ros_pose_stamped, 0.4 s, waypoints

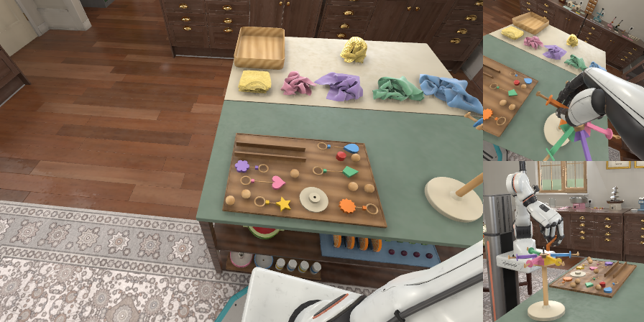R 577 -363 1094, -14 23 -96, 99 13 -11, 6, tips 21 54 176, 33 81 178, 9 81 178, -14 62 79, -31 59 72. Base. Camera 14 173 1514, 60 15 -79, 25 -97 0
pose: {position: {x: 0.5775, y: -0.3633, z: 1.0940}, orientation: {x: -0.659, y: -0.740, z: -0.041, w: 0.130}}
gripper: {position: 0.0059}
thumb: {thumb_x: 0.0211, thumb_y: 0.0539, thumb_z: 0.1760}
index: {index_x: 0.0334, index_y: 0.0807, index_z: 0.1776}
middle: {middle_x: 0.0090, middle_y: 0.0814, middle_z: 0.1776}
ring: {ring_x: -0.0143, ring_y: 0.0615, ring_z: 0.0792}
little: {little_x: -0.0312, little_y: 0.0594, little_z: 0.0718}
base: {forward: 0.0000, left: 0.0000, turn_left: 0.000}

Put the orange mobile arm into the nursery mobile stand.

pose: {position: {x: 0.5761, y: -0.3667, z: 1.0836}, orientation: {x: -0.658, y: -0.741, z: -0.039, w: 0.132}}
gripper: {position: 0.0000}
thumb: {thumb_x: 0.0241, thumb_y: 0.0779, thumb_z: 0.1670}
index: {index_x: 0.0305, index_y: 0.0677, index_z: 0.1725}
middle: {middle_x: 0.0080, middle_y: 0.0703, middle_z: 0.1726}
ring: {ring_x: -0.0150, ring_y: 0.0615, ring_z: 0.0785}
little: {little_x: -0.0302, little_y: 0.0587, little_z: 0.0723}
base: {forward: -0.0001, left: 0.0002, turn_left: 0.000}
